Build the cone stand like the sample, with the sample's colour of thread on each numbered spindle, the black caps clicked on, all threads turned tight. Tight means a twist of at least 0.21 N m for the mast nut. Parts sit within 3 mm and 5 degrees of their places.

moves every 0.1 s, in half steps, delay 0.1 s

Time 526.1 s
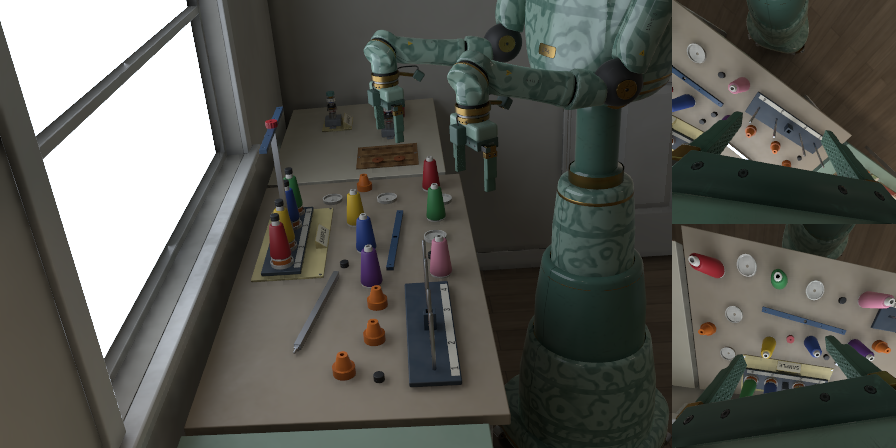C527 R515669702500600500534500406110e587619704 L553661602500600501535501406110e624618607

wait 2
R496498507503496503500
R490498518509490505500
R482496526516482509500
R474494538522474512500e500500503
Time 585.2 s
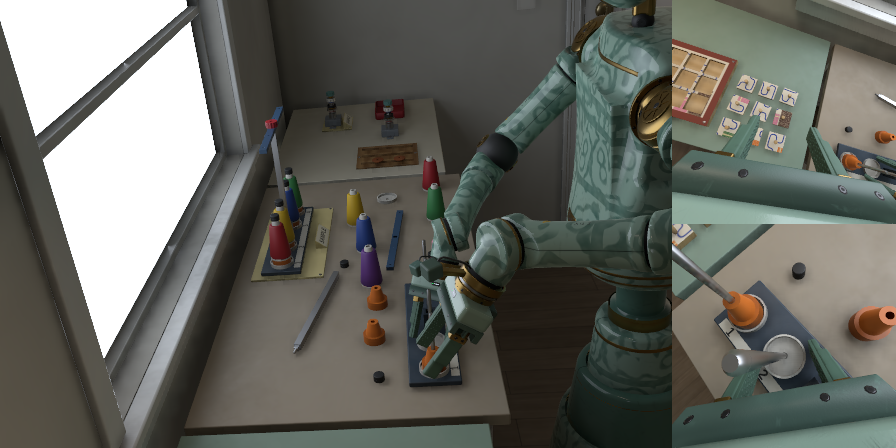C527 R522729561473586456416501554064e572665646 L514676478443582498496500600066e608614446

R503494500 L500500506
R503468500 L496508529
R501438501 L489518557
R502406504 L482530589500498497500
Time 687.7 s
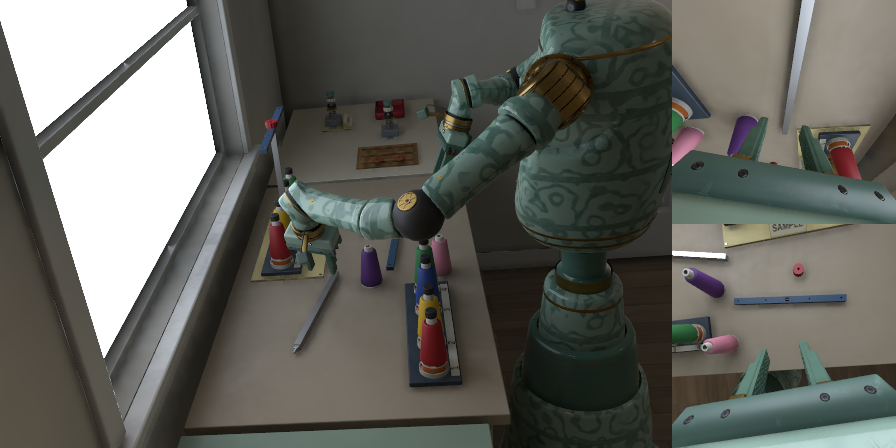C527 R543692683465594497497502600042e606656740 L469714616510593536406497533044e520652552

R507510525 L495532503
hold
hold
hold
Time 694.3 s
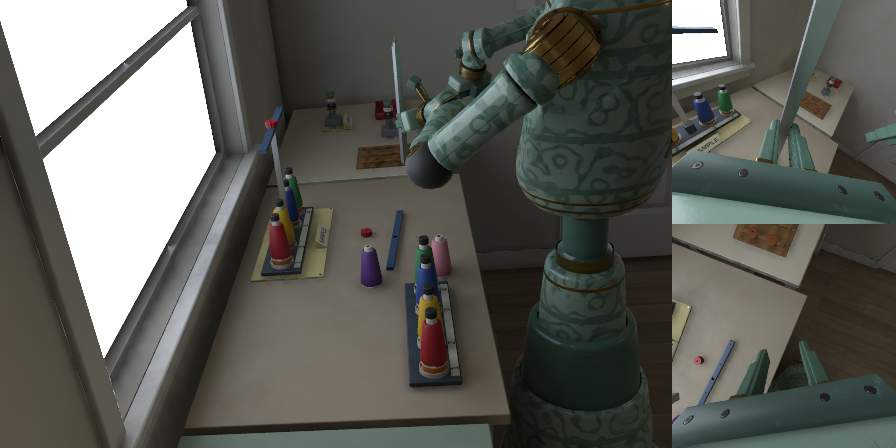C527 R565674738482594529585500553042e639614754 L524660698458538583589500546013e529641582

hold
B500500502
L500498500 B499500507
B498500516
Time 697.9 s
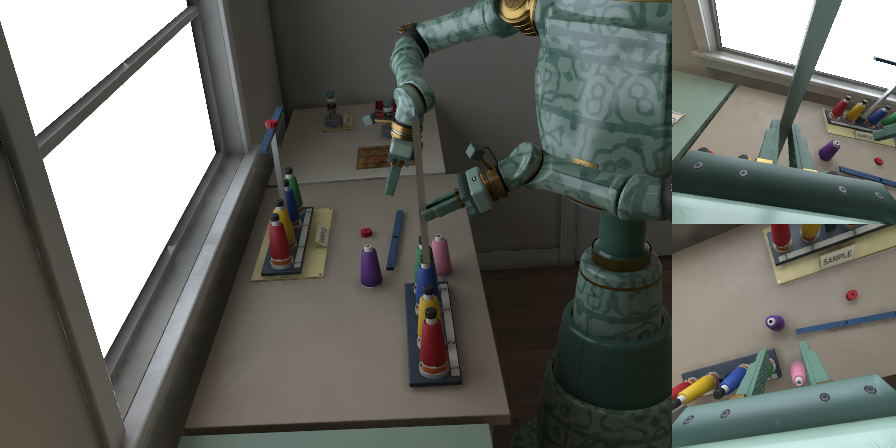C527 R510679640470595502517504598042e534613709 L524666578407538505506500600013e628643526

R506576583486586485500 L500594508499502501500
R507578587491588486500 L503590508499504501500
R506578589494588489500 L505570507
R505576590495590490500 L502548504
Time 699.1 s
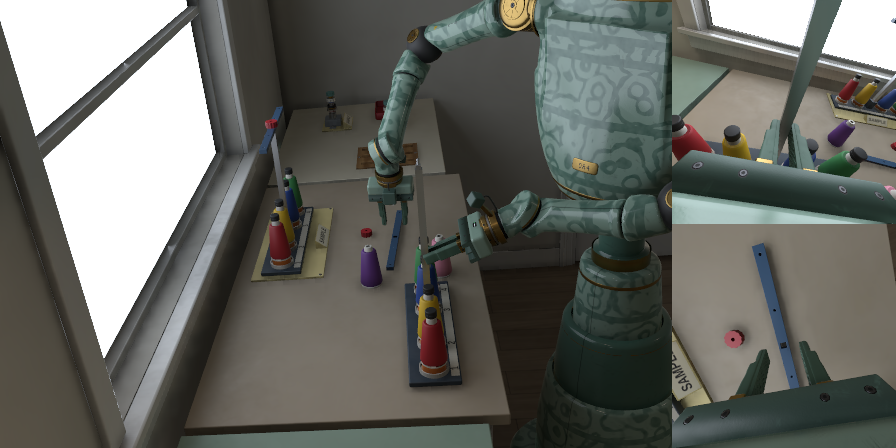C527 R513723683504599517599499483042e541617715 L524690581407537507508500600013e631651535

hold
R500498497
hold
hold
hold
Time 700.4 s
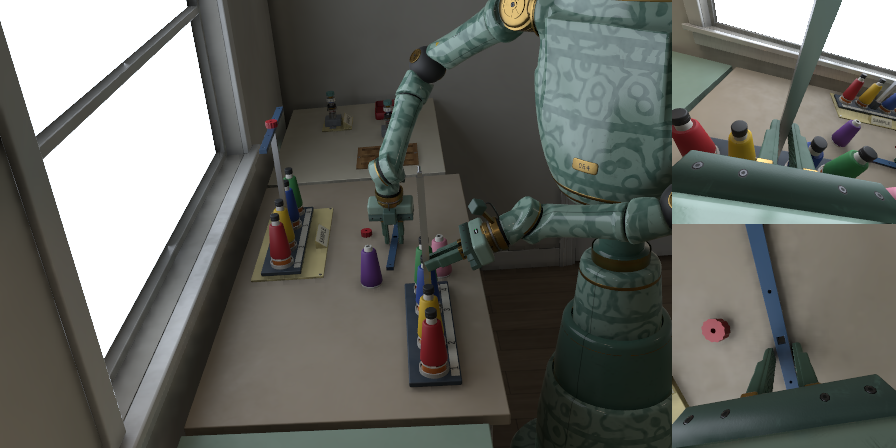C527 R512733678502599517599500485017e542628709 L524693578407537506506499600013e632652535

L500508500
hold
hold
hold
L503520500
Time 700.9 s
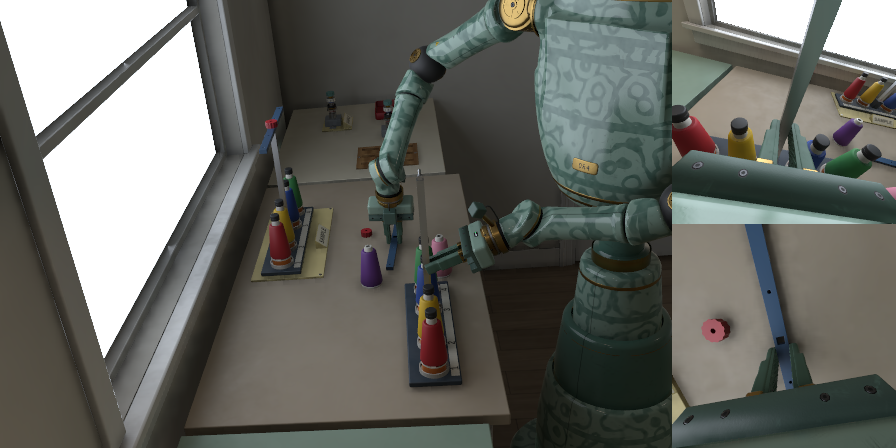C527 R512733678502599517599500485017e542628709 L524694578407537506506499600013e633652536

L503540500
L501544501
L501532501
L503518500
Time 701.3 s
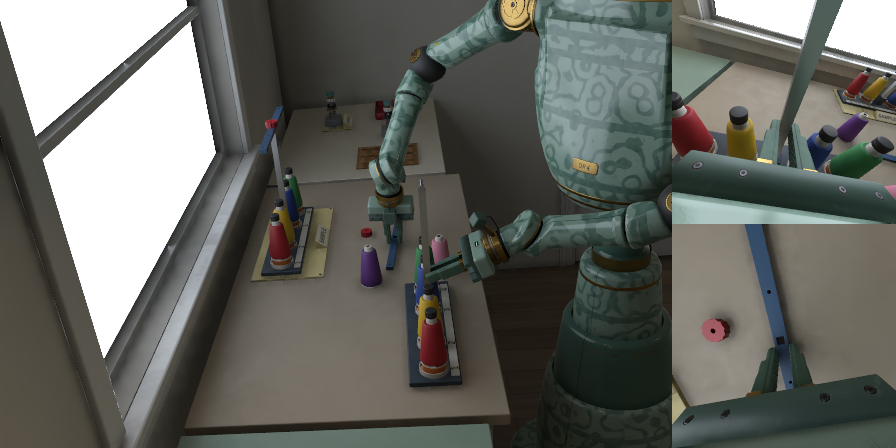C527 R512733678502599517599500485017e542628709 L524700578407537506506499600013e633654539

hold
hold
hold
L501500501500500500512
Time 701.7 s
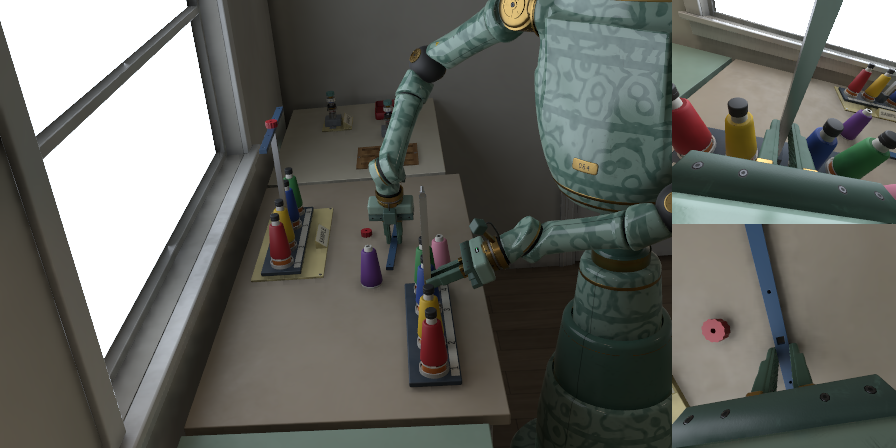C527 R512733678502599517599500485017e542628709 L524703578407537506506499600013e633655541

hold
hold
hold
R500480500 L514496499
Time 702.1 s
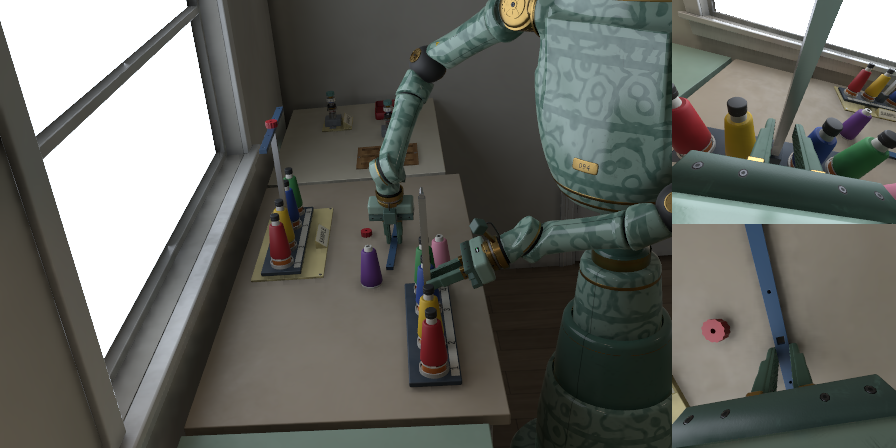C527 R512733678502599517599500485017e542628709 L524703578407537506506499600025e633655541

R500450500 L538490497
R503414497 L567486488501498496540
R508386491 L586482473502496489540
R513370485500494497500 L585484447504492477527
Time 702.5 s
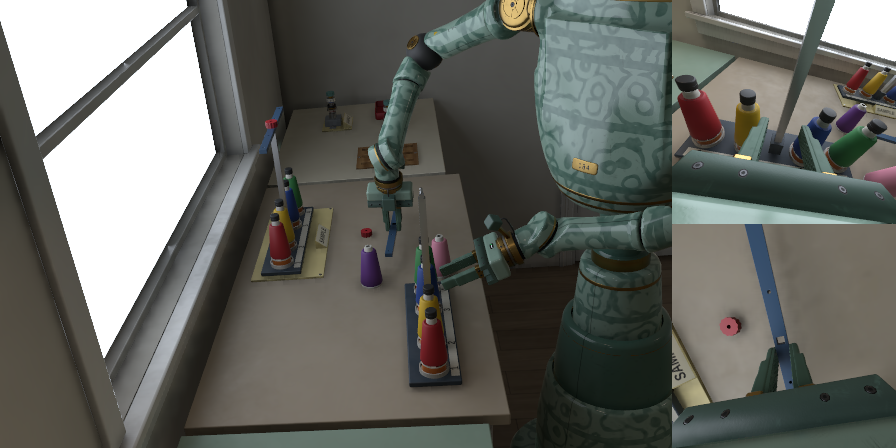C527 R512721677502599517599501485017e541621713 L534701576408539505505498600058e639656536

R519368479498480496500 L571486418507488463500
R524370473497470495500 L558488399509486451500
R528372466497466495500 L558488394507484447500
R532372461495464493500 L559486392506482449500
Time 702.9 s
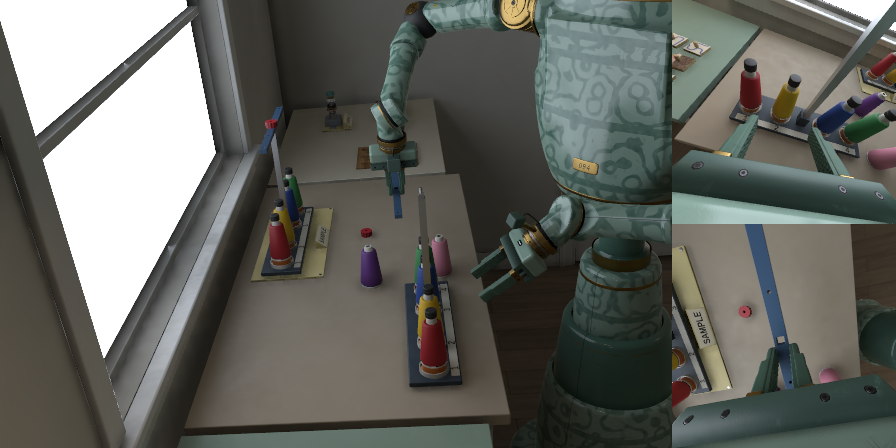C527 R516693673501599516600499500017e540603720 L548698559422562500495493600070e647648519

R535374461495464493500 L562484392504480450500
R535374461495464493500 L560484395504478450500
R533376460497464495500 L557484401503478452500
R533378457497462495500 L548484414501482457500
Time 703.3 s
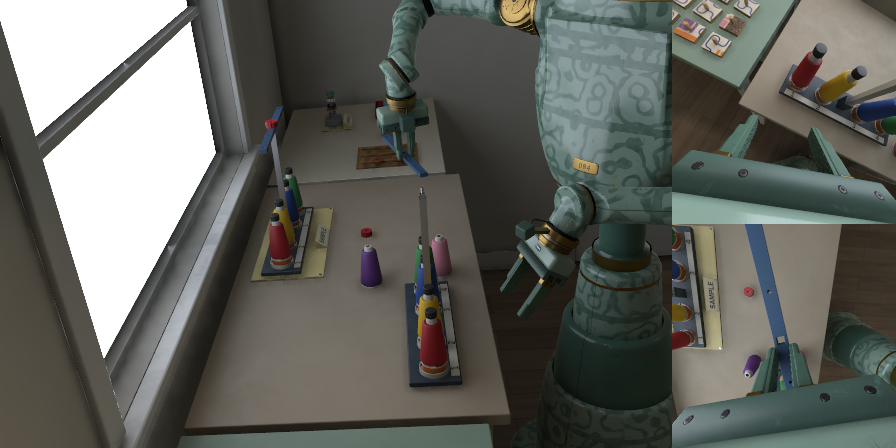C527 R523667664501599513596496526017e542590723 L561695537449586493479495598070e649633505

R536380451495460493500 L536488436501486469500
R535394434494442492500 L522492461500490479500
R534424412491416492500
R527456392488396495500e428594403 L500498494
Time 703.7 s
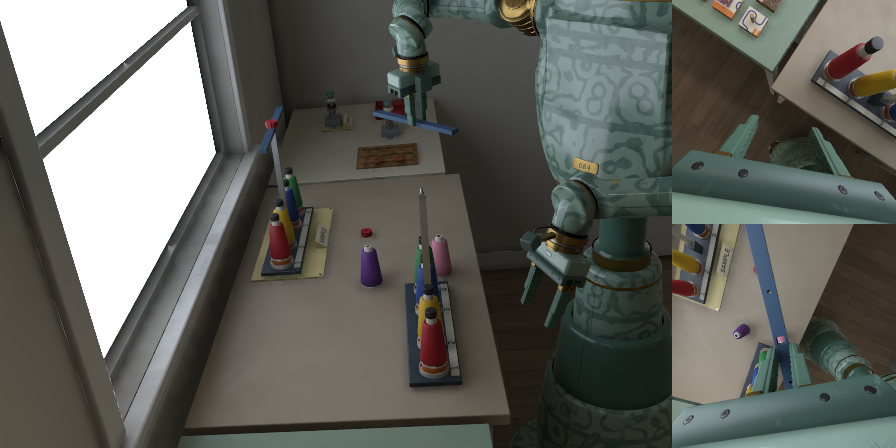C527 R530644653501600509581494559017e540592721 L567693526467594490470500595070e649625500

R522480383486386495500e432570388
R523492378487384496500e439542386
R523498381489386501500e450524388
R523500381489386503500e459520387
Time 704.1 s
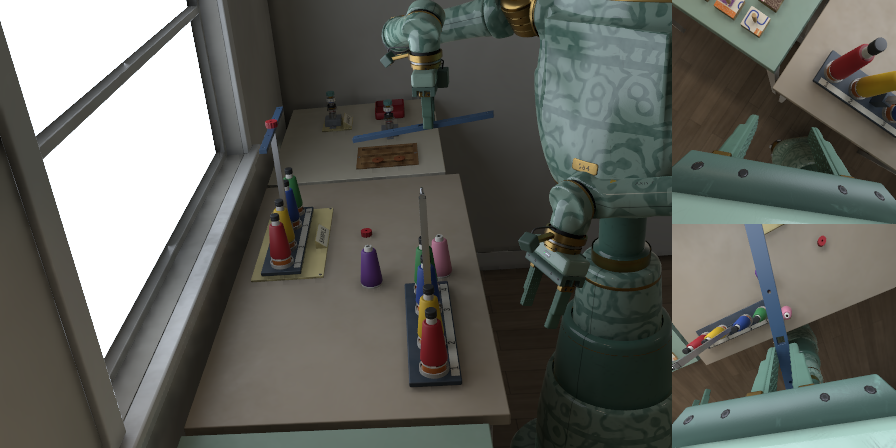C527 R535640629500600501513499599017e526606700 L567693526468594490470500595070e648625500

R522500383488386505500e471526388 L501500501
R514502383488386505500e483530393
R501506385488388508500e496540400
R481512386488388511500e508550408
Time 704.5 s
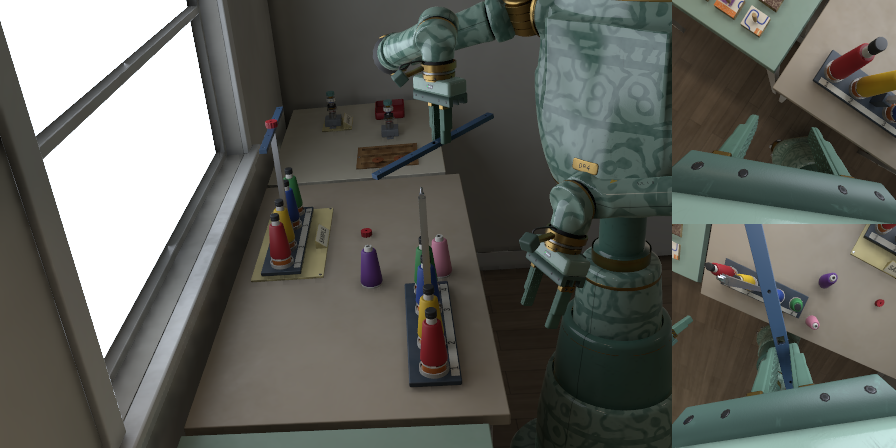C527 R538641605499600493436505577017e520611676 L567693526468594490470500595070e649625500

R462518390488390513500e517554416
R455522409489408512500e522552434
R467524438492438509500e519540461
R481518467495466506500e513524482
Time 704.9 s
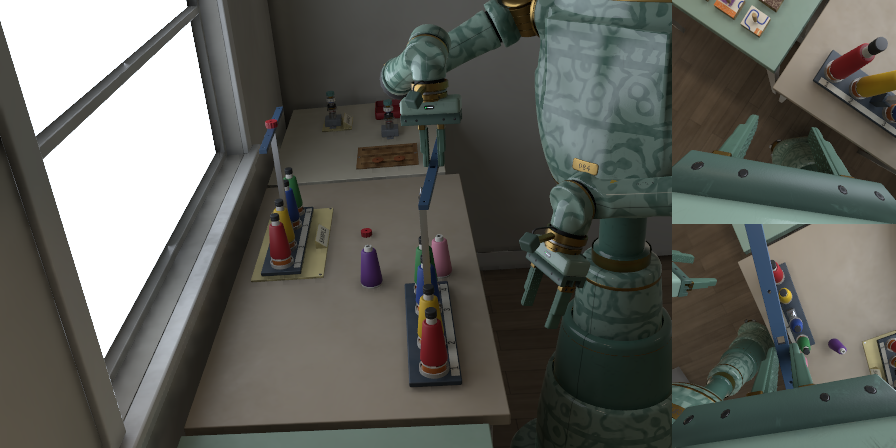C527 R531645585500599485401502517017e522620659 L567693526468594490470500595070e649625500

R492510488
hold
hold
R499498501500500500500
hold
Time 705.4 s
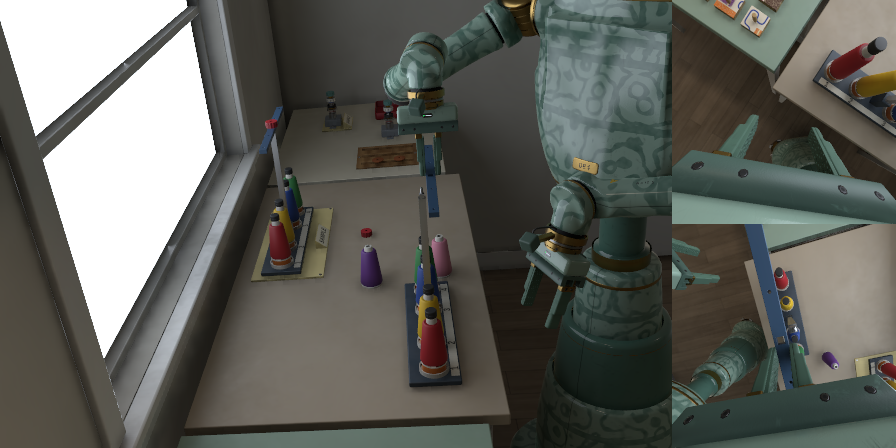C527 R529647582499599483400500507017e524623656 L567693526468594490470500595070e649624500

hold
hold
hold
R483502495497498497500
R468504490495496493500
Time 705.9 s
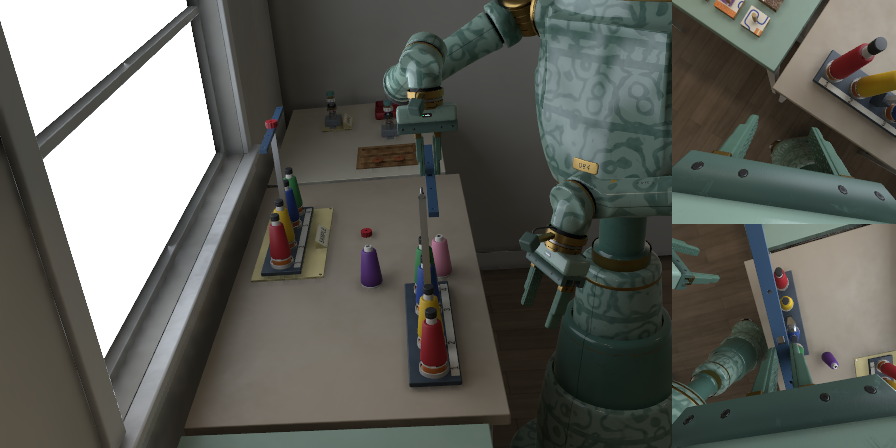C527 R529646582499599484400500507017e524623656 L567693526468594490470500595070e649624500

R474512493
R491516498
R500516500
R503516500
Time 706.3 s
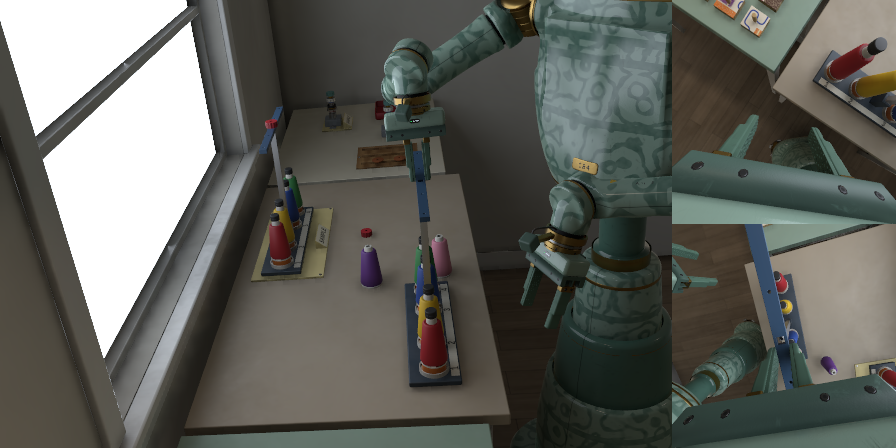C527 R524649581503598482400504505017e525626656 L567693526468594490470500595070e649624500

R501518501
R500522500
R500520500
R501514501
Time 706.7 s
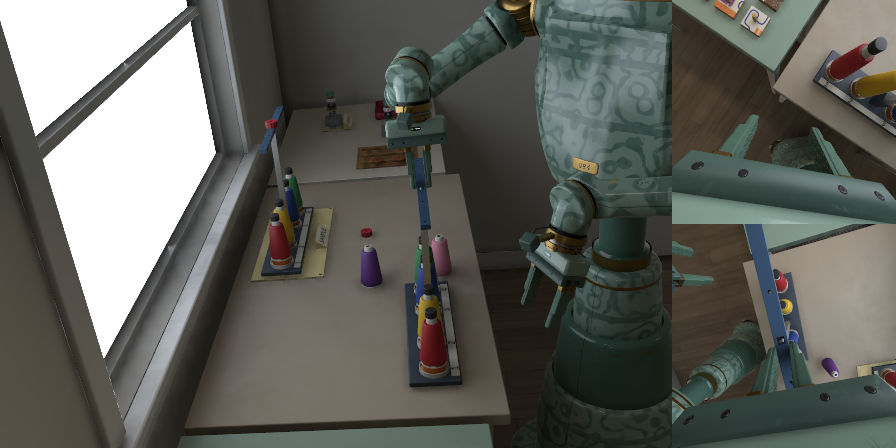C527 R524653581502598482400503505017e527630656 L567693526468594490470500595070e649624500

R501508501
hold
hold
R500502500500500500517
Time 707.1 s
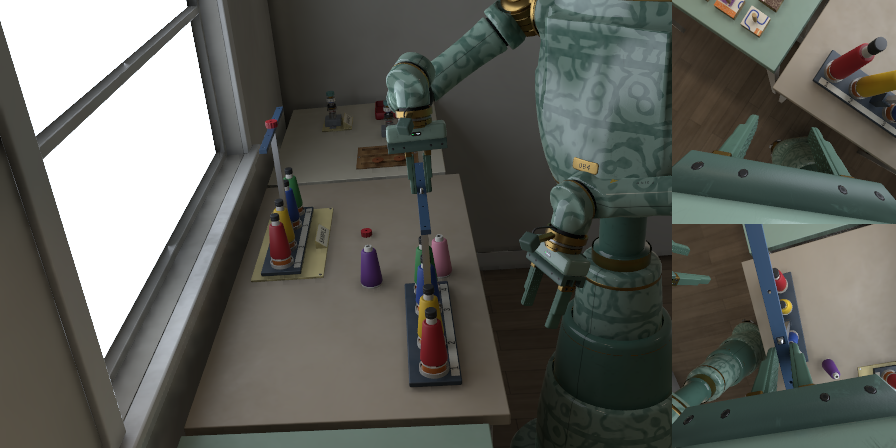C527 R524655581502598481400503505017e528631656 L567693526468594490470500595070e649624500

hold
hold
hold
R501494501
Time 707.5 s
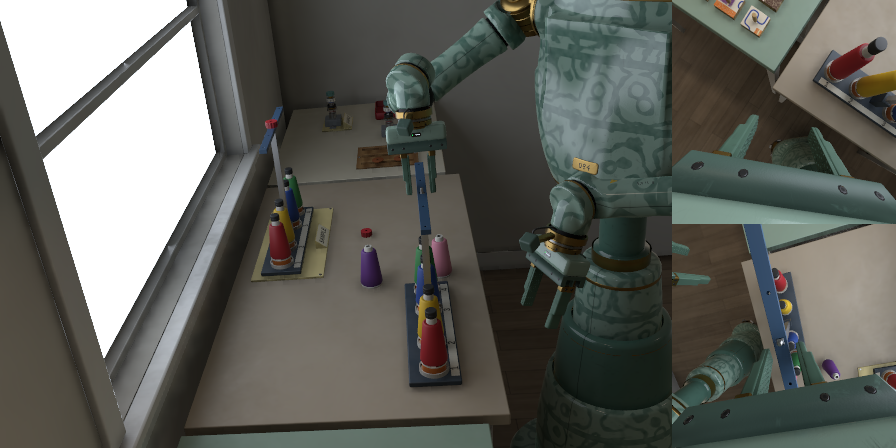C527 R524655581502598481400503505034e528631656 L567693526468594490470500595070e649624500

R500468506
R497446519500504500516
R486454560503526494500
R476476602505548491500e481464596
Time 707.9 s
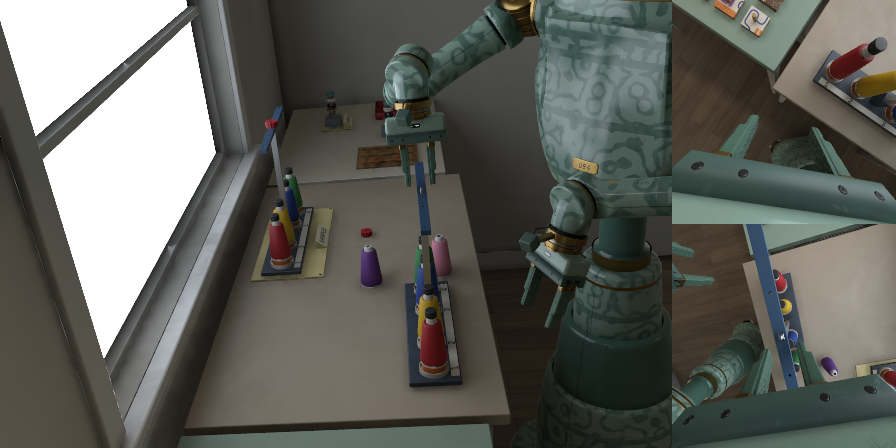C527 R524649582502598481400503506048e525627658 L567693526468594490470500595070e649624500

R470492626507560490500e492470619
R470500629508562491500e505468623
R470502629508562491500e515462627
R470502629508562491500e527456626
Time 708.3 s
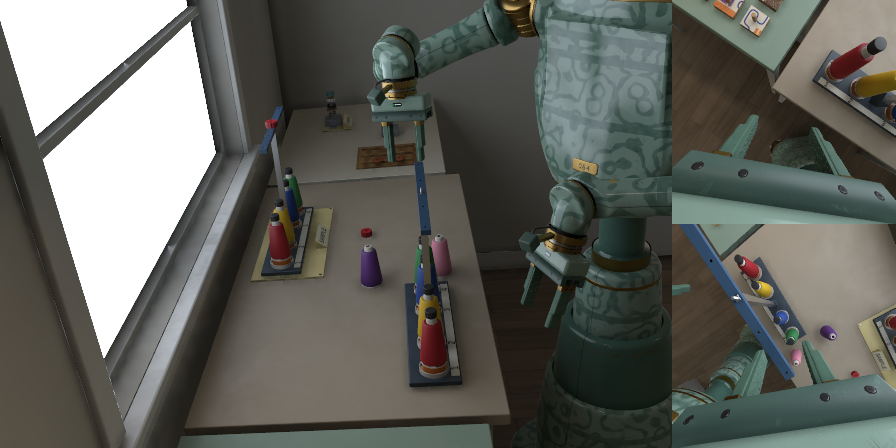C527 R518646605501599484410508543050e523620680 L567693526468594490470500595070e649625500

R470502629508562491500e535450620
R469500631507562493500
R469502631508560494500
R471502628507560495500
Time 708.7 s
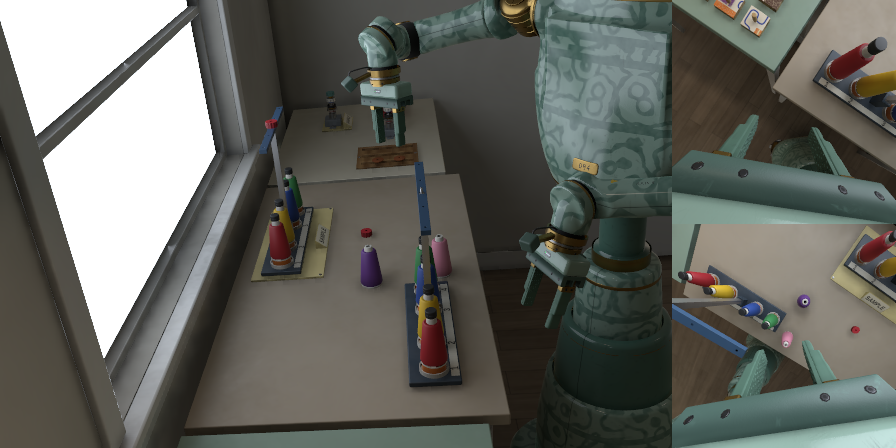C527 R512647632501599489438509578050e531609706 L567693526468594490470500595070e649625500

R470502629507562495500
R470508626508560497500
R470528621508558497500
R473552610507554498500
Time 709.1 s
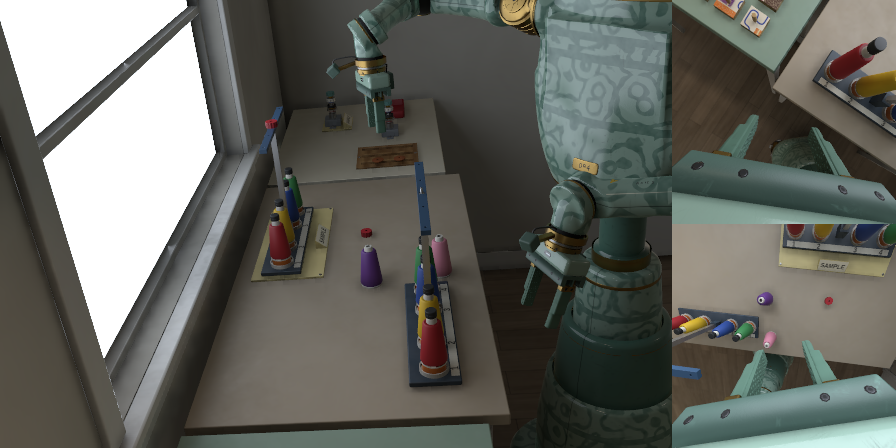C527 R506648659500600494478506597050e543585723 L567693526468594490470500595070e649625500

R478580590504542498500
R484600569503530500500
R489614552503522500500
R491620543503520500500
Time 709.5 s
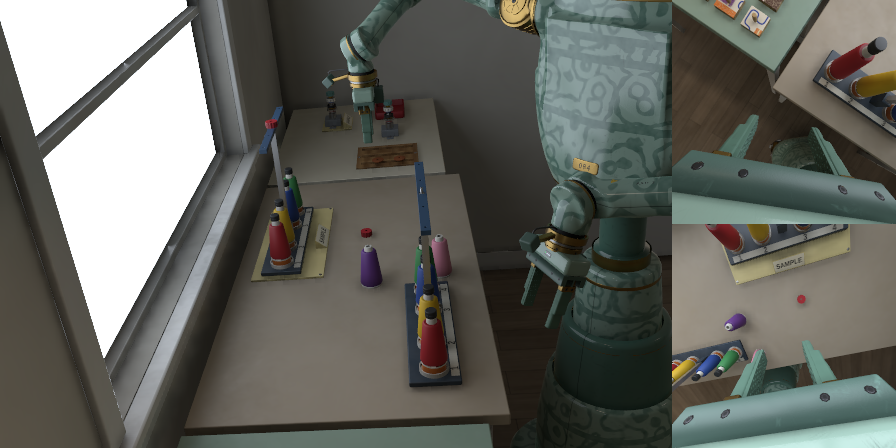C527 R501663678501600497509503600050e547578726 L567693526468594490470500595070e649625500

R491622540503520503500
R493622537503520503500
R495626533503518500500
R496626526503516500500
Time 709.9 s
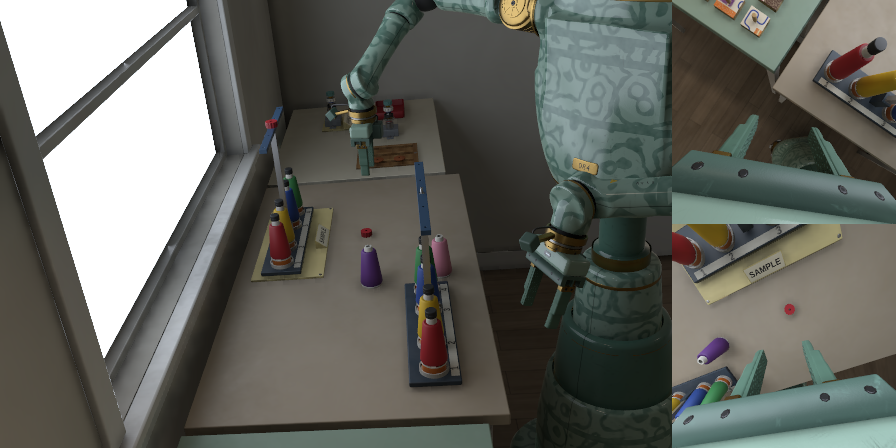C527 R499688687500600499525501597050e543589724 L567693526468594490470500595070e649625500

R495622517501510501500
R498618509
R499596501
R503566497
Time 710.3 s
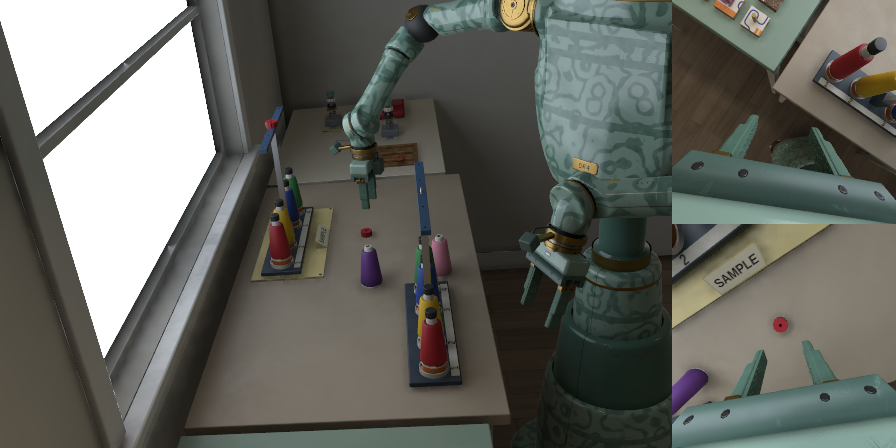C527 R497714692500600500533500595050e541608719 L567693526468594490470500595070e649625500

R501534496
R501512496
hold
hold
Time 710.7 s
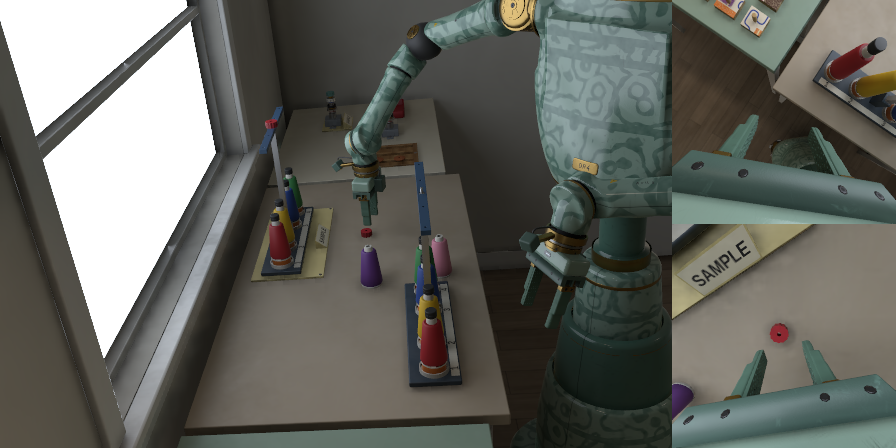C527 R498723692500600500532500595050e541615716 L567693526468594490470500595070e649625500

hold
hold
hold
R486520501
R473540503
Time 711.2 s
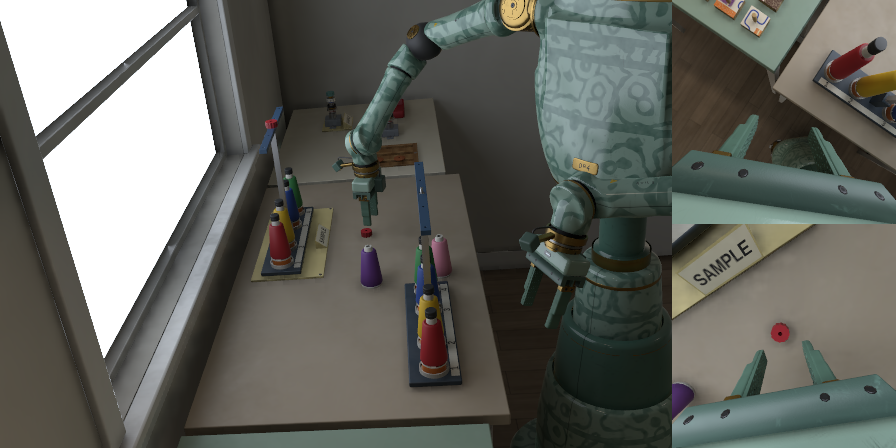C527 R497723692500600500532500595050e541615716 L567693526468594490470500595070e649625500

R479548503
R492542500e496536472
R499526499
hold
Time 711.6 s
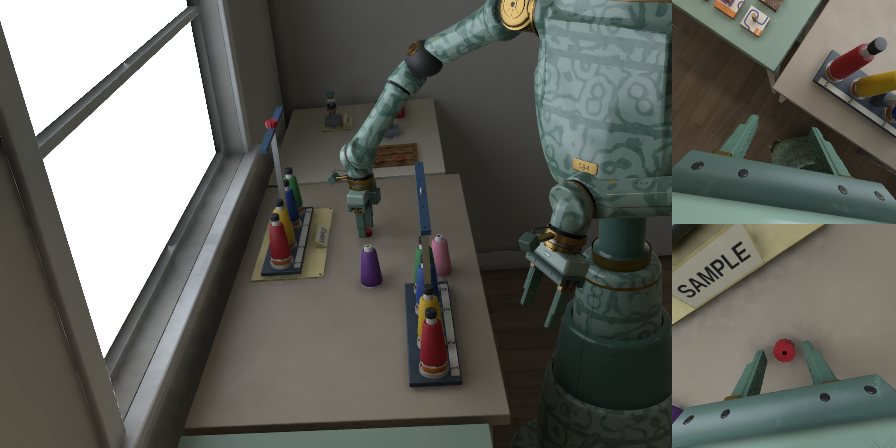C527 R494732692500600499532501595050e541624710 L567693526468594490470500595070e649625500

hold
R501498501500500500474
hold
R500500500
